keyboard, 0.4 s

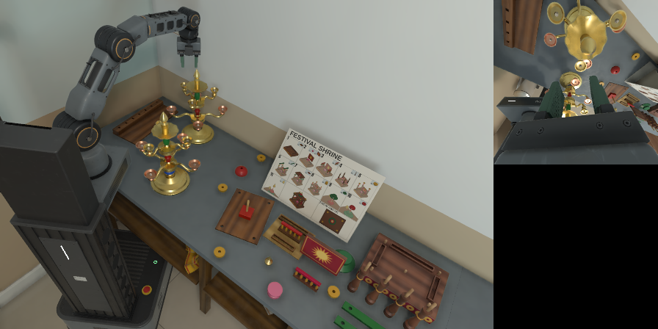R -183 692 1296, -1 100 0, 99 1 12, 44. Base. Camera 1879, 7 70 71, 100 -9 0

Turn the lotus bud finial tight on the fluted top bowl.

> d18 f9 w27 k1 q16
